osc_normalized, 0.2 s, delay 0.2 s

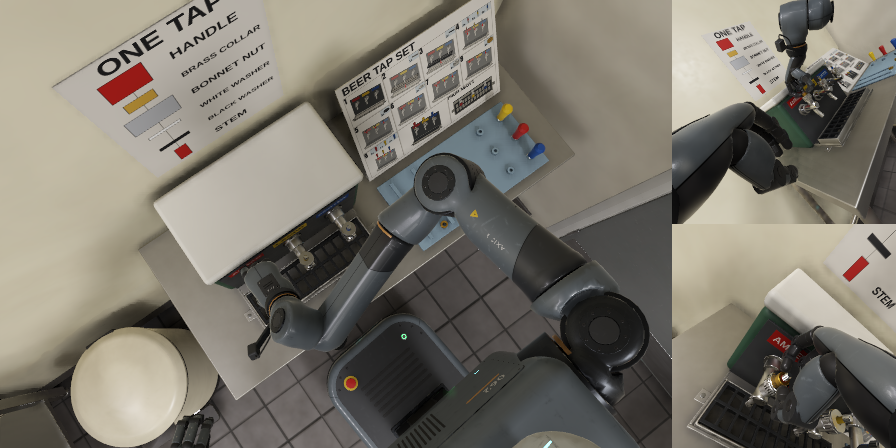R 478 101 985, 4 1 -100, 100 -9 4, 10, tips 17 27 107, 25 62 108, 6 45 63, -14 43 57. L 330 371 976, 37 -39 -84, -61 59 -54, 22, tips 17 -27 123, 25 -66 124, 6 -66 125, -14 -66 121. Base. Camera 316 44 2107, 15 -13 -98, -65 -76 0

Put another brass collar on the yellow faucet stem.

[-0.024, -0.052, 0.121, 0.000, 0.000, 0.000, 0.74, 0.000, -0.013, 0.000, 0.001, 0.018, -0.003, 0.000, -0.003, 0.026, 0.001, -0.012, 0.022, 0.000, 0.000, 0.000, 0.000, 0.000, 0.000, 0.54, 0.000, 0.000, 0.000, 0.000, 0.000, 0.000, 0.000, 0.000, 0.000, 0.000, 0.000, 0.000, 0.000, 0.000, 0.000]
